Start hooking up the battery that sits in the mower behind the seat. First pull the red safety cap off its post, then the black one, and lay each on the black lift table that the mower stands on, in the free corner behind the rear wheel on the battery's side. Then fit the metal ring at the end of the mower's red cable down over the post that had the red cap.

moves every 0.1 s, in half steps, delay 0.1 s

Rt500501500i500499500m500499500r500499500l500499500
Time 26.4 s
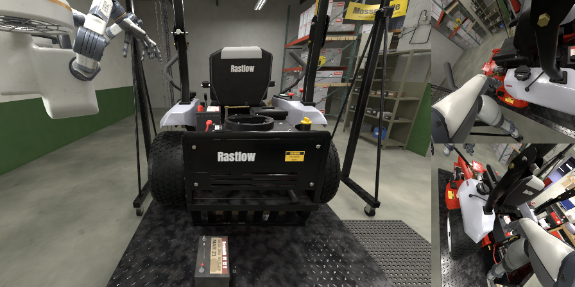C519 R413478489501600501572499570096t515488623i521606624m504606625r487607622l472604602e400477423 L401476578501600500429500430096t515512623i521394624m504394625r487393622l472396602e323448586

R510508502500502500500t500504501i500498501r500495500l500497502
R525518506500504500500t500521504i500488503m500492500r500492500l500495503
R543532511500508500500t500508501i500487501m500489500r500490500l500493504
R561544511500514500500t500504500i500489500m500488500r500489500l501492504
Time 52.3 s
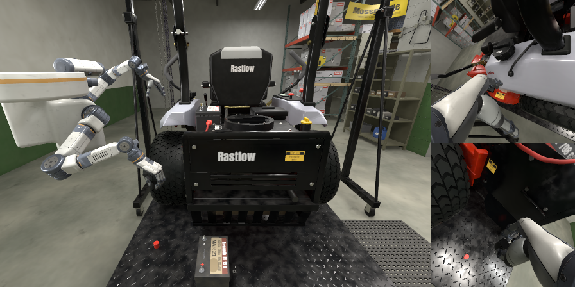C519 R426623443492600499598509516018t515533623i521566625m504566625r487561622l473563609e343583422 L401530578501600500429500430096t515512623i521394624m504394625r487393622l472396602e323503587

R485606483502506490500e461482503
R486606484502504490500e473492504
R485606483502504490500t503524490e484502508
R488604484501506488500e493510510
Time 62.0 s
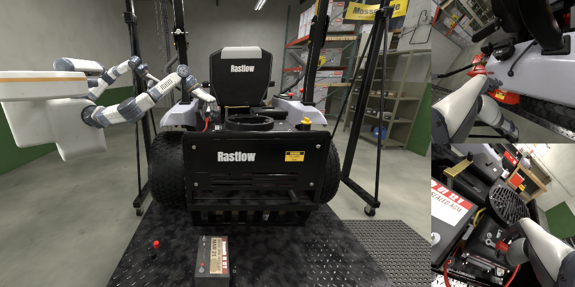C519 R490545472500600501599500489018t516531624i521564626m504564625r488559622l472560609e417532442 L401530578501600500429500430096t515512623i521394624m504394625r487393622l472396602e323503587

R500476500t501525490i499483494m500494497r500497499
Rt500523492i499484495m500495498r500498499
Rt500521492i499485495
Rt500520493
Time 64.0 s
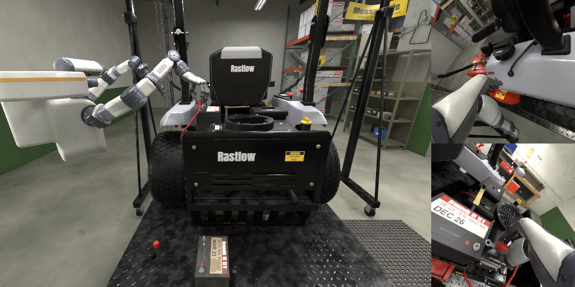C519 R479530493507600499599492489019t514530624i522563626m504564625r487559622l472559609e418521451 L401530578501600500429500430096t515512623i521394624m504394625r487393622l472396602e323503587

R493514514
R498510505t502519494m501495498r500498499
hold
hold
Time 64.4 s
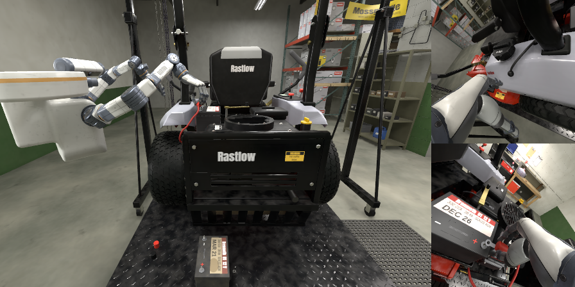C519 R479532495507600499599493489019t514530624i522563626m504564625r487559621l472559609e418522451 L401530578501600500429500430096t515512623i521394624m504394625r487393622l472396602e323503587

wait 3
R500502500
R501504502
R501508502
R500510500
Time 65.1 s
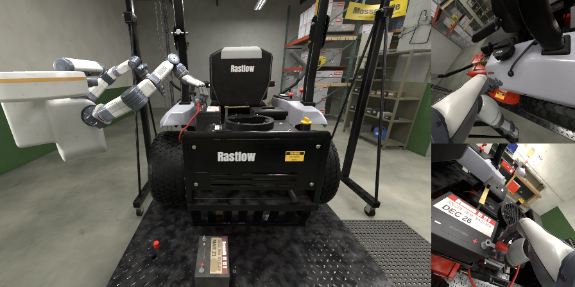C519 R479533495507600499599493489019t515530624i522563626m504564625r487558621l472559609e418522451 L401530578501600500429500430096t515512623i521394624m504394625r487393622l472396602e323503587

R500516500
R500520500
R500522500
R498520501
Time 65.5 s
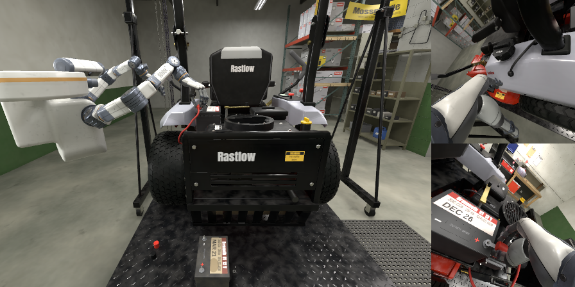C519 R479536495507600499599493489019t515530624i522563626m504564625r487558621l472559609e418524449 L401530578501600500429500430096t515512623i521394624m504394625r487393622l472396602e323503587

hold
R500506500501500502500t503520494i499487496r501499500
R500506500
hold
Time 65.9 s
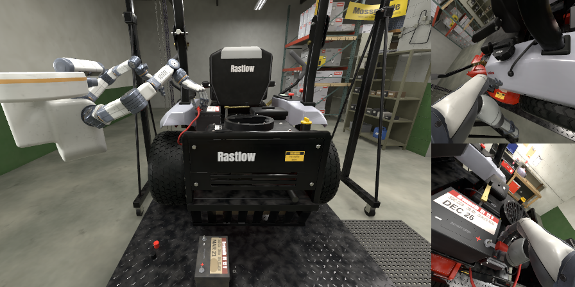C519 R479538495508600499599492489019t515530624i522563626m504564625r488559621l472559609e418525448 L401530578501600500429500430096t515512623i521394624m504394625r487393622l472396602e323503587

hold
Rt501510497i499493498m500497499r500499500
Rt499500500i500499500m500499500r499500500
Rt500498500i500502500m500502500r500502500l500502500
Rt500496500i500504500m500504500r500505500l500505500
Rt501492500i500511499m500510500r500512500l500514500
Rr500512500
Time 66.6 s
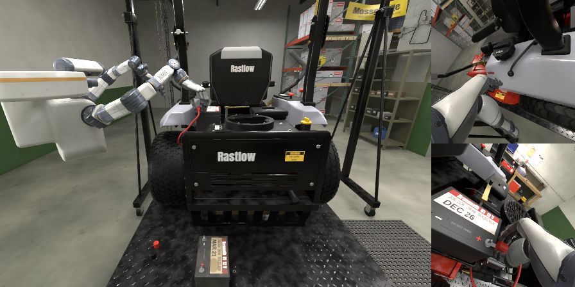C519 R479538495507600499599493489030t515525625i522569626m504570625r487565621l472566610e418525448 L401530578501600500429500430096t515512623i521394624m504394625r487393622l472396602e323503587

Rt500496500i500505499m500503500l501509500
Ri499500500r500503500
R500488500t500494500i499504500m500504500r500506500l500507500
R500470500
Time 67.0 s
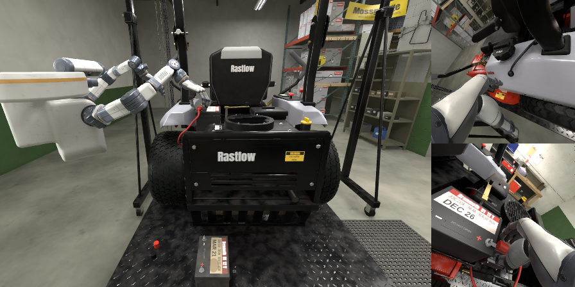C519 R479538495507600499599493489040t515519625i521575625m504574625r487575621l473576610e418524449 L401530578501600500429500430096t515512623i521394624m504394625r487393622l472396602e323503587

R494446496t500492500i500508500m500508500r500508500l500509500
R483422492e494468520
R469414486
R456424481e480460500
